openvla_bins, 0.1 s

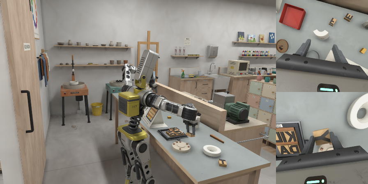R 419 319 1510, 12 97 22, 52 13 -85, 49. L 193 -17 2218, 27 74 61, 48 45 -75, 70. Base. Camera 745, 2 -97 -23

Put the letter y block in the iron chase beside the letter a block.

125 125 139 129 114 127 92 128 128 128 128 128 128 163 128 128 128
